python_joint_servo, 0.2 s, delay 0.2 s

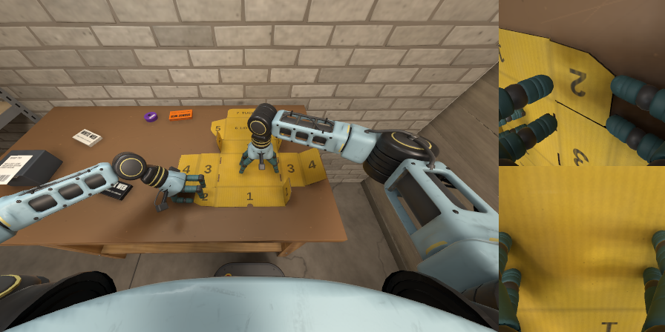R joints 75 20 -87 85 76 -86 -25, 479 -36 885, 0 0 -100, -1 100 0, 112, tips 18 -66 131, 19 66 131, -19 66 132, -19 -66 131. L joints 34 75 -58 122 99 -54 -57, 364 166 885, 1 -61 -79, -1 79 -61, 40, tips 19 28 113, 19 -28 112, -19 -28 112, -19 28 112. Torso joints 712. Base. Head 0 55. Camera 122 1 1402, 57 0 -82, 0 -100 0
right.servo_j([1.305, 0.341, -1.525, 1.481, 1.325, -1.504, -0.442])
right.gripper.move(0.112)
right.move_thumb(0.018, -0.066, 0.131)
right.move_index(0.019, 0.066, 0.131)
right.move_middle(-0.019, 0.066, 0.132)
right.move_ring(-0.019, -0.066, 0.131)
left.servo_j([0.602, 1.301, -1.007, 2.126, 1.726, -0.941, -0.997])
left.gripper.move(0.040)
left.move_thumb(0.019, 0.028, 0.113)
left.move_index(0.019, -0.028, 0.112)
left.move_middle(-0.019, -0.028, 0.112)
left.move_ring(-0.019, 0.028, 0.112)
torso.move(0.712)
base.move(0.000, 0.000, 0.000)
head.move(-0.002, 0.963)

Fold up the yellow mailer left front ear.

right.servo_j([1.296, 0.334, -1.534, 1.466, 1.320, -1.494, -0.451])
right.gripper.move(0.101)
right.move_thumb(0.018, -0.062, 0.133)
right.move_index(0.019, 0.062, 0.132)
right.move_middle(-0.019, 0.063, 0.132)
right.move_ring(-0.019, -0.060, 0.133)
left.servo_j([0.610, 1.277, -1.010, 2.129, 1.704, -0.946, -0.966])
left.gripper.move(0.041)
left.move_thumb(0.019, 0.029, 0.113)
left.move_index(0.019, -0.028, 0.113)
left.move_middle(-0.019, -0.029, 0.113)
left.move_ring(-0.019, 0.030, 0.113)
torso.move(0.711)
head.move(-0.005, 0.962)
